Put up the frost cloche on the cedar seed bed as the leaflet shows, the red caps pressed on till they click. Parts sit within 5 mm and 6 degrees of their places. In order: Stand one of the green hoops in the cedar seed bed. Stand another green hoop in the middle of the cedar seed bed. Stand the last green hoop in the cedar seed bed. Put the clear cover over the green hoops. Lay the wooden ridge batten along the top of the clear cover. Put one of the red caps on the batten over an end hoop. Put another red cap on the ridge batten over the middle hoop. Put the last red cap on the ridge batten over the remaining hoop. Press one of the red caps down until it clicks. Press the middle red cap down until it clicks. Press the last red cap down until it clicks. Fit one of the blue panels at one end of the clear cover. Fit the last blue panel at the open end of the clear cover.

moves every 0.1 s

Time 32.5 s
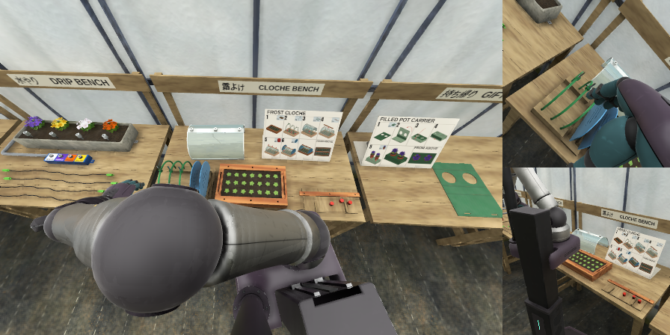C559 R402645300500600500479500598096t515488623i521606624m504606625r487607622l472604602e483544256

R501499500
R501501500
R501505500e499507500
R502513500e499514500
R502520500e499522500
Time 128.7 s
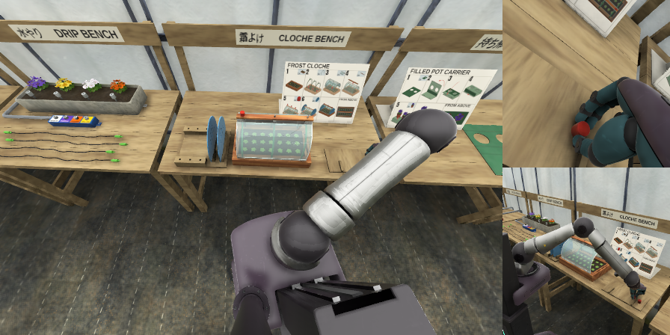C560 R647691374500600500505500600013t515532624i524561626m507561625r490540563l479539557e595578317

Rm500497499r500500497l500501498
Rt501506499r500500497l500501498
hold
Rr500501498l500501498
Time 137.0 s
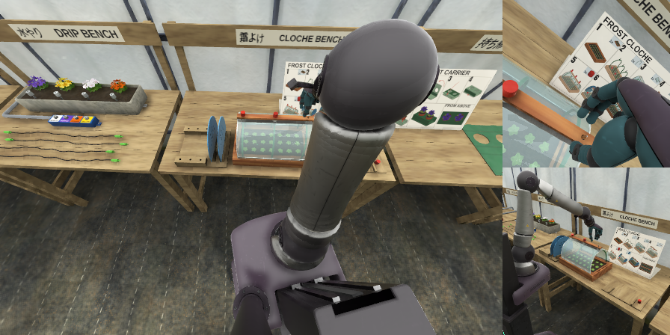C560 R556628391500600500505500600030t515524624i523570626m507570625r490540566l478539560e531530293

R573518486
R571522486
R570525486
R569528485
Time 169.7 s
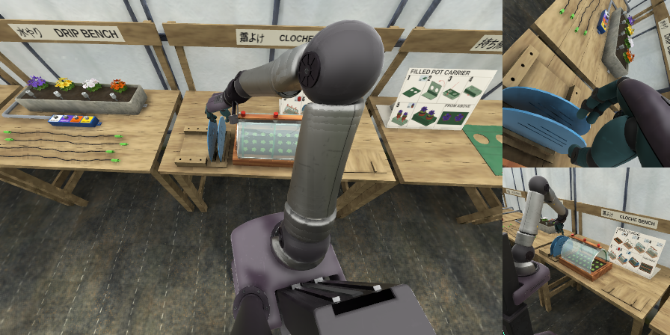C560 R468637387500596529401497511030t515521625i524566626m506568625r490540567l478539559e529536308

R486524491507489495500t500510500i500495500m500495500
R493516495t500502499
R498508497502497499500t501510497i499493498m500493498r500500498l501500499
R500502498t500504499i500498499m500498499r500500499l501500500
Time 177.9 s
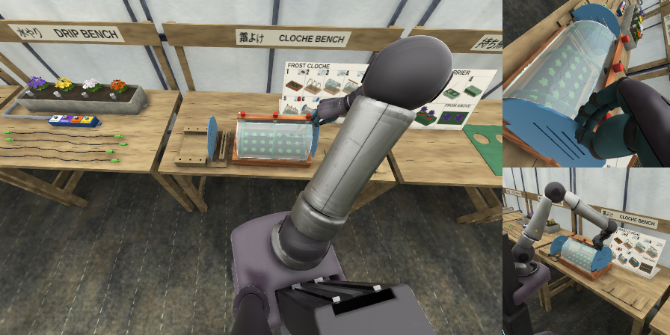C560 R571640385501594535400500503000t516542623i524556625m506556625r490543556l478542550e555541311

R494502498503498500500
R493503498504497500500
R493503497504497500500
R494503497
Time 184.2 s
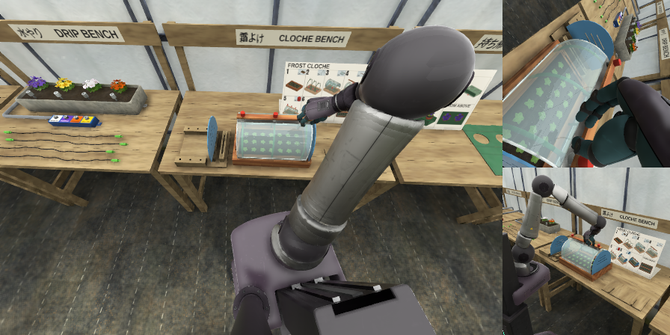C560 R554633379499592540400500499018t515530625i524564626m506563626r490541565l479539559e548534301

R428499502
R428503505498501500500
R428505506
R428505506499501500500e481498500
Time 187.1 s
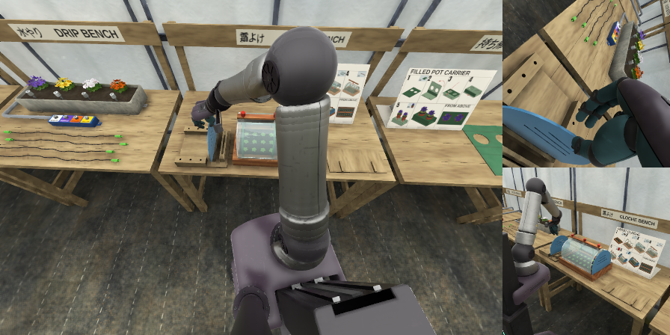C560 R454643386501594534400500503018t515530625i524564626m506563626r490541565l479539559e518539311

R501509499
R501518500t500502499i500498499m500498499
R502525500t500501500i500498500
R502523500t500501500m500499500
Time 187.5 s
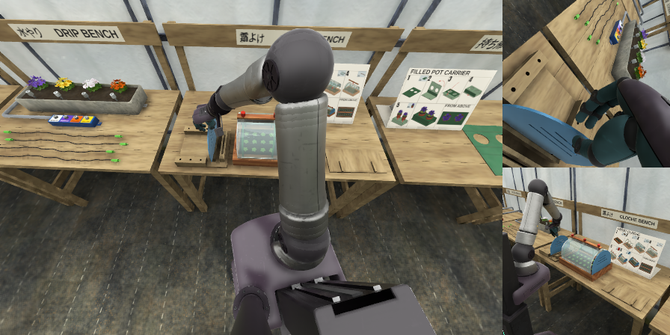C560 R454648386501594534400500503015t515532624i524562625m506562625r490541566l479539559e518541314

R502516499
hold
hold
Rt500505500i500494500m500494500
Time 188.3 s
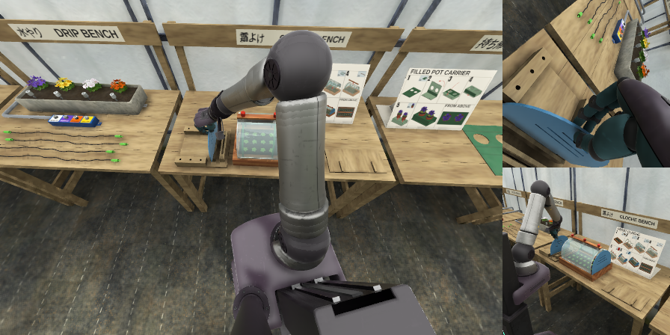C560 R454651386501594534400500503002t515537625i524554627m506555626r490541566l479539559e519542317

Ri500495499
Rt500507497i499496498m500497498
Rt501515494i498494497m499495496r500500497l500500498
Rt502521491i497491496m499493495l501500497
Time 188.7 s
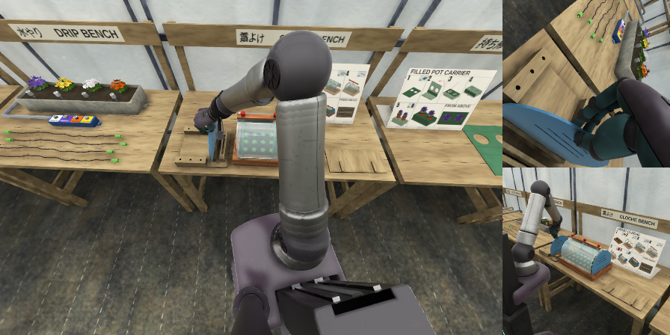C560 R454651386501594534400500503000t515539624i524553626m506553625r490541564l479539558e519542317

Rt502519493r500500497
Ri498490496m499491496r500500497l501501497
hold
Rr500500497l500500498
Ri497490496r500501497l500500498
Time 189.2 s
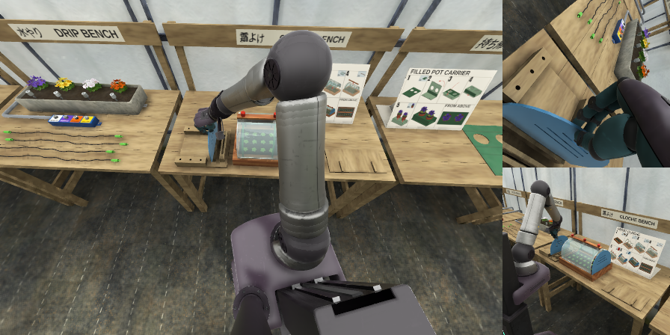C560 R454651386501594534400500503000t515539624i525553626m506553625r490540560l479540555e519542317

hold
R501495499r500501497l500501498
R501489499
R502480499
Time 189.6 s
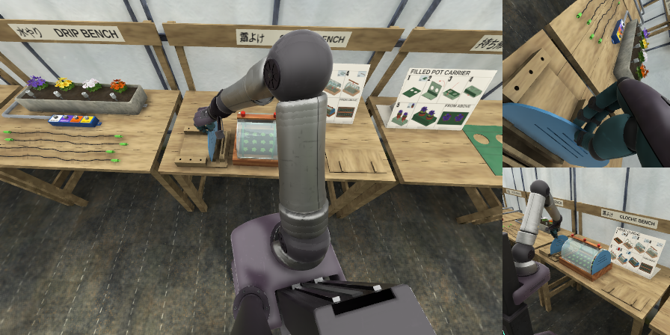C560 R454650386501594534400500503000t515539624i524553626m506553625r490541557l479540552e519542316

R502471499r499501499l500501499
R508464500
R515457501500501500500
R527455503
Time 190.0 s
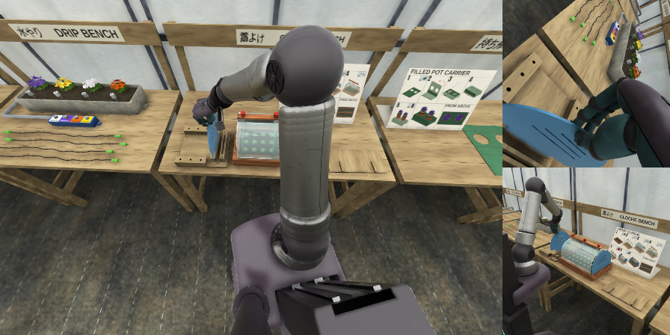C560 R457638386501594534400500503000t515539624i524553626m506553626r490542556l478541552e519538309

R538458505
R547468507
R550481507
R546495506
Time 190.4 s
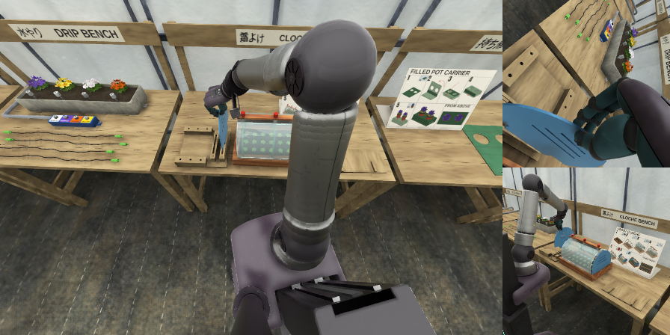C560 R471629388501594534400500504000t515539624i524553626m506553626r490542556l478541552e524534303

R537506504500501500500e507500500
R526513502
R516516500
R510516500
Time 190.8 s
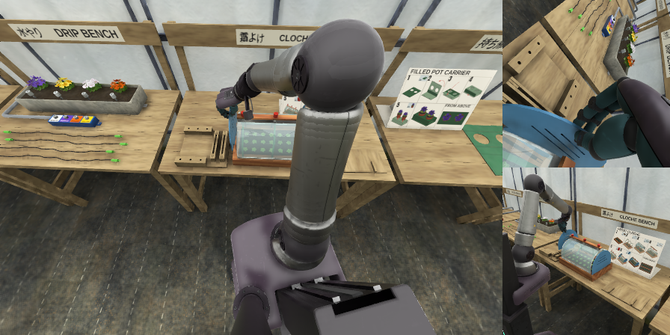C560 R479632389501594534400500505000t515539624i524553626m506553626r490542556l478541552e526534303

R508516499
R507515499
R506514498
R504511499
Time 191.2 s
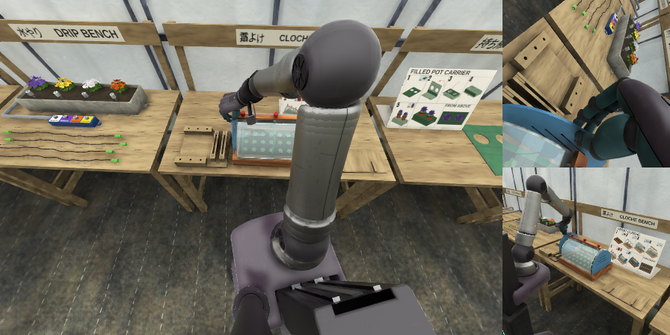C560 R481638389501594534400500505000t515539624i524553626m506553626r490542556l478541552e527535306

R503507499
hold
hold
hold
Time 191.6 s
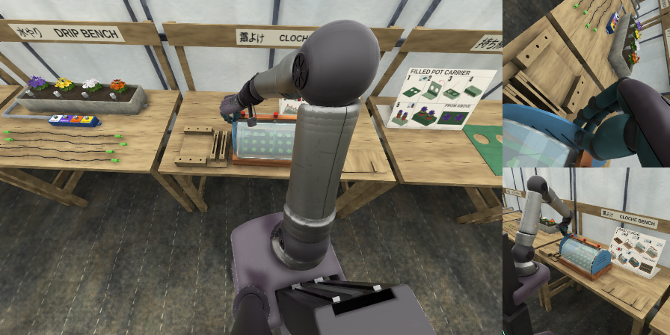C560 R481639389501594534400500505000t515539624i524553626m506553626r490542556l478541552e527536307

R500500499
R500501499501500500500
R499502499503499500500
R498503498504499500500
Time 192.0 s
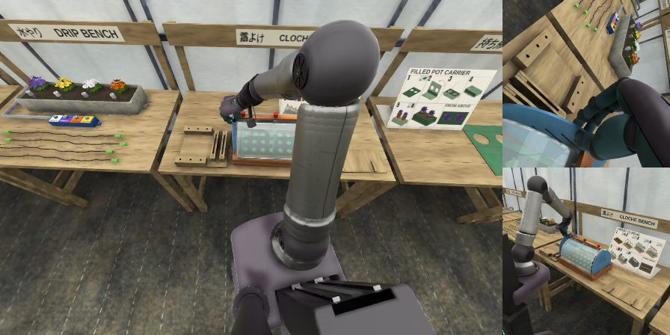C560 R481640389501593536400500504000t515539624i524553626m506553626r490542556l478541552e528536307

R497503498504500500500
R497503498503500500500
R498503498503500500500
R499504499
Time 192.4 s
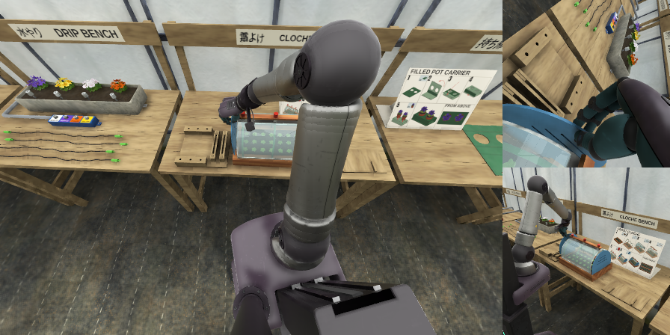C560 R480641389501592539400500504000t515539624i524553626m506553626r490542556l478541552e528536307

R500505499
R500506499
R501507499
R501507499
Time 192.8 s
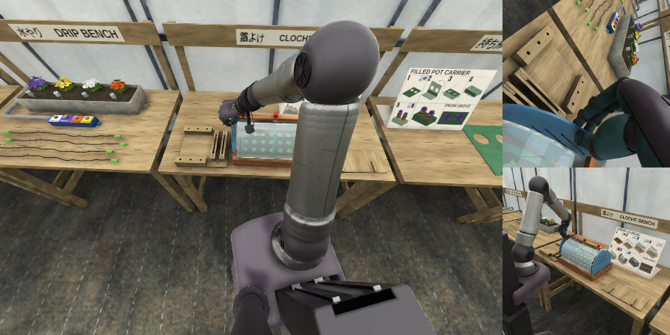C560 R479643389501592539400500504000t515539624i524553626m506553626r490542556l478541552e528536308

R501505499
hold
hold
hold
R505500499501500500500
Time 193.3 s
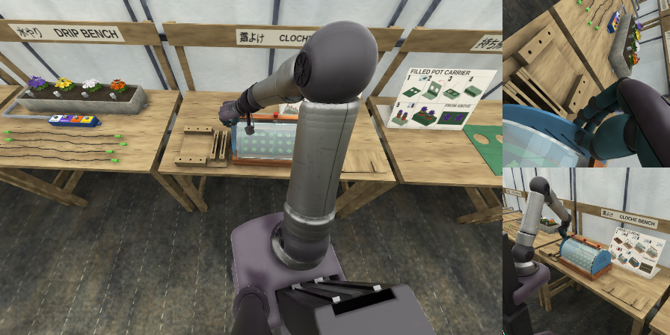C560 R479645389501592539400500504000t515539624i524553626m506553626r490542556l478541552e529537309

R509501499
R509502499
R506504499
R503505499
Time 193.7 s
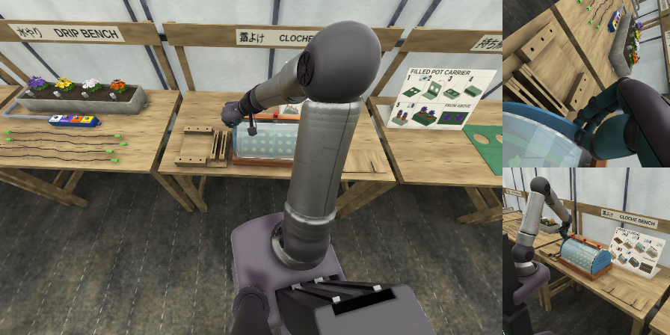C560 R481646389501592540400500504000t515539624i524553626m506553626r490542556l478541552e530537310

R501505499
R501503499
hold
Rt503518493i497489495m500491494r500501499
R501500499
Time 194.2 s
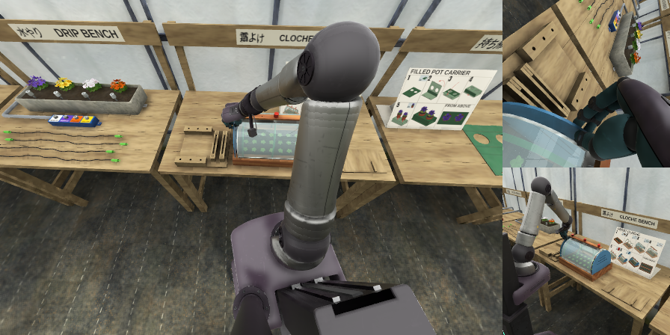C560 R482647389501592540400500504000t515539624i524552626m506553625r490543556l478541551e530537311

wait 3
Rt502514495i498492497m499493497
Rt501505499i499497499m500498499
Rt500499500i500501500m500501500
Rt500497500i500503500m500503500
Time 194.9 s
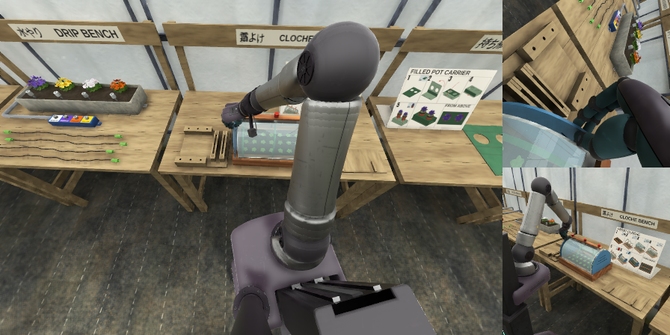C560 R482647389501592540400500504001t515538625i524553626m507554626r490543556l478541551e530537311

Rt500495500i500505500m500505500
Rt500490499i500511499m500510499r500498504l500499502
Rt500489500i500509500m500508500r500499504l501498506
Rt500490500i500505500m500505500r500498507
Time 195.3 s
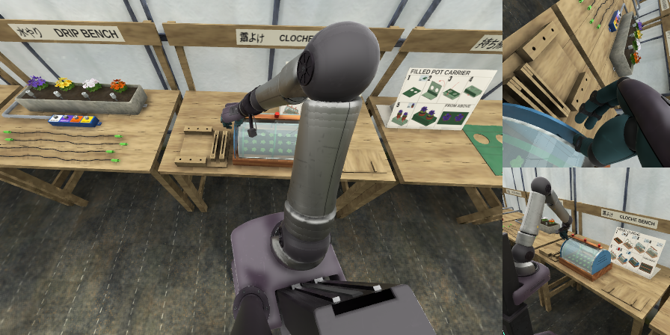C560 R481647389501592540400500504015t515533623i524563625m507563625r490541559l478540554e530537311

Rt500491501l500499502
R502499500t500491501r500500503l500500502
R502496500r500500502l500500502
R502491500t500492502r500500502l501500502
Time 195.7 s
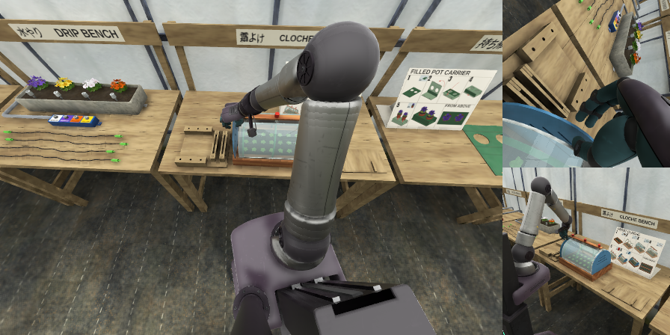C560 R481647389501592540400500504019t516530623i524563625m507564625r490541564l478539558e530537310

R501487500t499492502r500500502l501500502
R501488499r500500502
R500492499t500504500
Rt500507500
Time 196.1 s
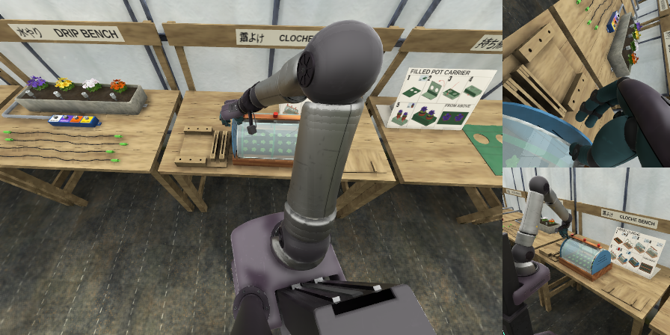C560 R481643389501592540400500504025t515523625i524563625m507564625r490541566l479539559e529536308

hold
Rt500504500
hold
R497499499499500500500t500500499i500501500
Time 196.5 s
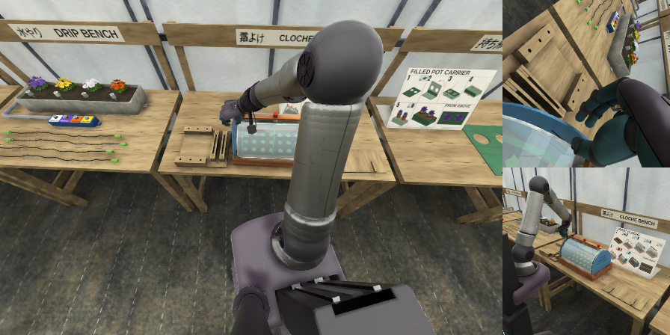C560 R481643389501592540400500504018t515530625i524563625m507564625r490541566l479539560e529536308

R492500498497500500500t500499500
R487502498495500500500t500499500
R486504498495500500500
R489506499496501500500
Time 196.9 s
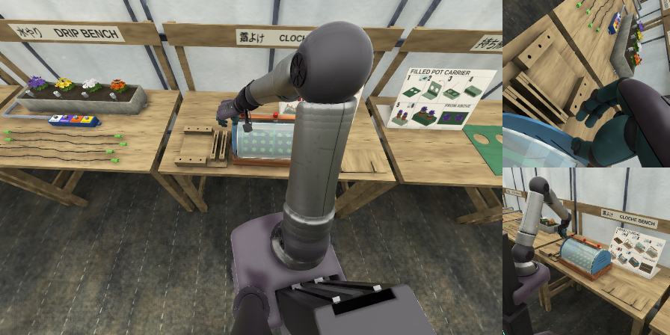C560 R477644389501593536400500504020t515529624i524564625m507564625r490541566l479539560e527537309

R494508499
R498508499
hold
R502502499
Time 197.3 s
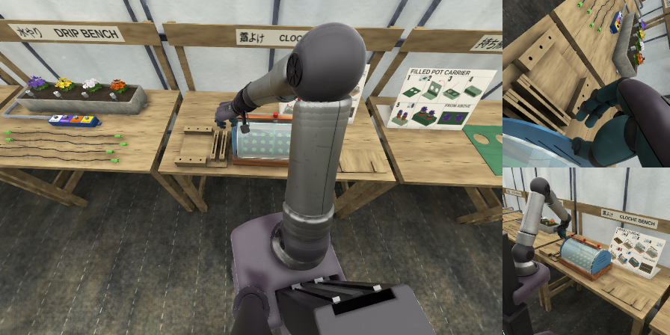C560 R476646389502594534400500505019t514529624i524564625m507564625r490541566l479539560e526538311

R504501499
R505501499
R506501499
R507501499
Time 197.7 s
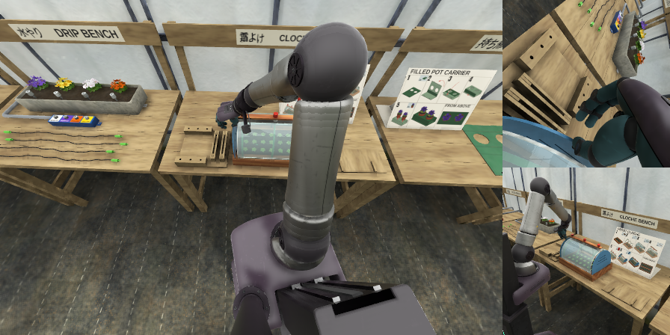C560 R477646389502594534400500505019t514530624i524564625m507564625r490541566l479539560e527538311

R507501499
R506501499
Rt502498501
R502500499
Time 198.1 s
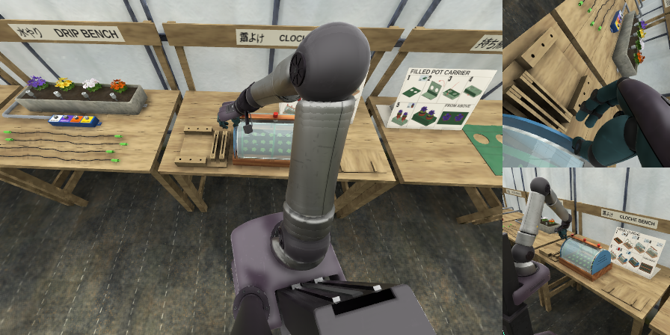C560 R478646389502594534400500505019t514530624i524564625m507564625r490541566l479539560e527538311

R501498499
R501494499
R501489499t502498500
R501487499t501499500
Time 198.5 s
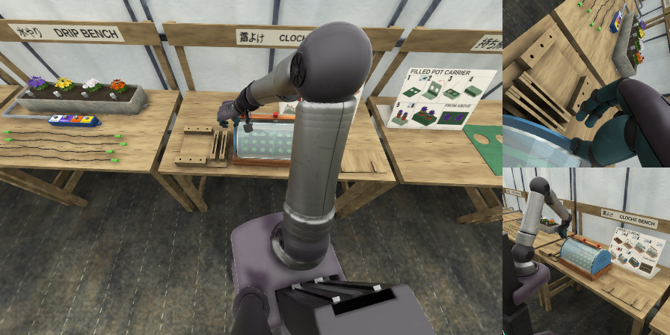C560 R479644388502594534400500505021t516528625i524564625m507564625r490541566l479539560e527537310

R501490499t499500500
Rt499501500
hold
hold
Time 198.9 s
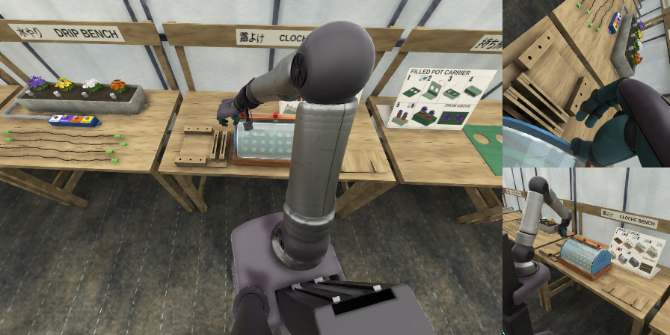C560 R479643388502594534400500505020t515529625i524564625m507564625r490541566l479539560e527537309

hold
hold
R501497499m500501500
R501491499t500488500i500512500m500513500
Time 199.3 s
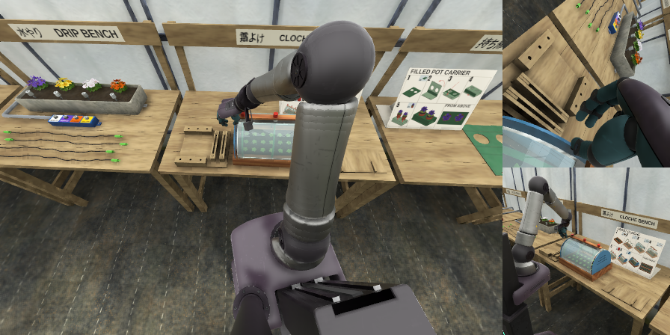C560 R479642388502594534400500505021t515529625i524565626m507564625r490541566l479539560e527536309

R501481499t500485500i500515500m500515500
R501466499
R498452499
R490443500
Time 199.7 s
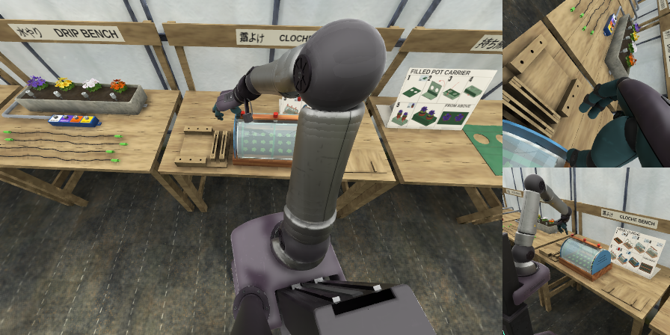C560 R478631388502594535400500505049t515514625i524579626m507579625r490541566l479539560e527534303

R480441500
R471446501
R466452500
R469463500
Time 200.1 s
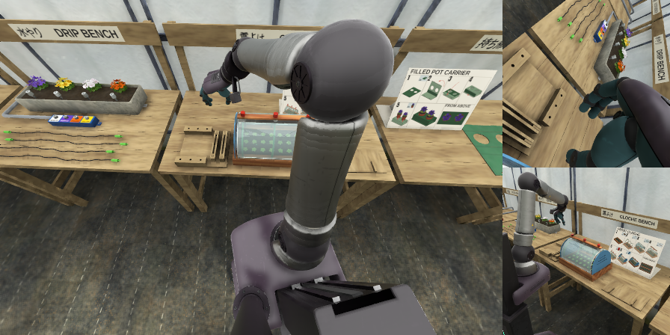C560 R469614389502594534400500505050t515514625i524579626m507579625r490541566l479539560e525532297

R476473500
R486484500
hold
hold
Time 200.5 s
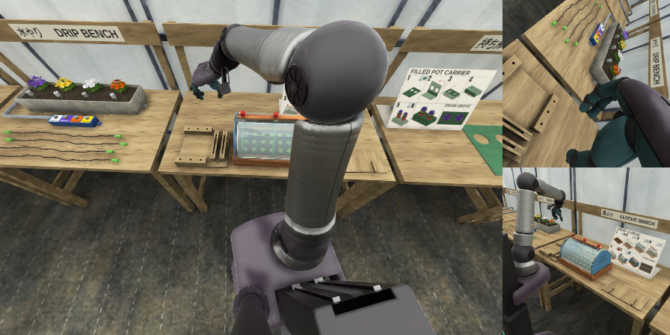C560 R464609389502594534400500505050t515514625i524579626m507579625r490541566l479539560e523532296

R501499499
hold
hold
hold
